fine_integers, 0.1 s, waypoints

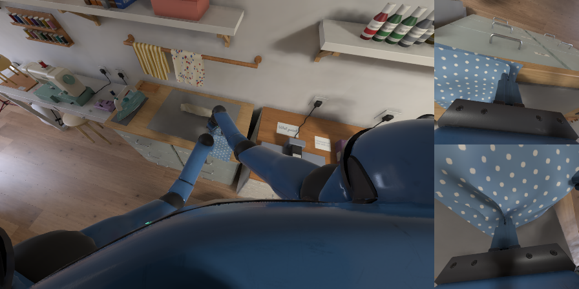R 639 -105 882, 11 20 -97, -54 84 11, 3. L 519 -38 896, 32 2 -95, 42 89 16, 2. Base. Camera 93 -15 1715, 47 -11 -88, -23 -97 0
63935,-10486,88230,-8185,28548,2439,263,51882,-3829,89558,6438,27510,1392,207,0,0,0

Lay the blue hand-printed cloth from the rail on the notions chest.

64245,-10557,88094,-8132,28503,2460,2963,51964,-3528,89623,6500,27574,1246,4208,6,-49,0
